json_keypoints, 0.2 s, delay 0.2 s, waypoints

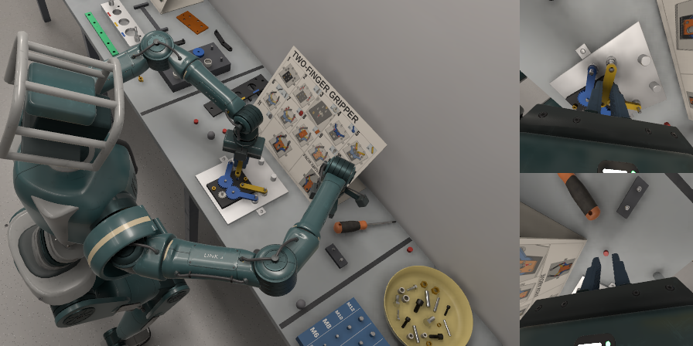R 541 -328 906, 0 0 -100, -72 -70 0, 22. L 458 -65 865, -1 0 -100, 69 -72 -1, 15. Base. Camera -42 -629 1995, 39 38 -84, 81 -57 13
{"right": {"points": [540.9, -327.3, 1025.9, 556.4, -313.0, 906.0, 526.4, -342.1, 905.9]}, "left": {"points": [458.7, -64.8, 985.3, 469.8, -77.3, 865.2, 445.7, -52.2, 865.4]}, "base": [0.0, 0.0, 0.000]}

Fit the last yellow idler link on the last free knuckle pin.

{"right": {"points": [541.4, -327.3, 1026.0, 556.4, -313.0, 906.0, 526.1, -341.9, 906.1]}, "left": {"points": [461.6, -65.1, 977.1, 467.6, -72.3, 857.1, 453.7, -57.9, 857.2]}, "base": [-0.7, -0.1, 0.000]}
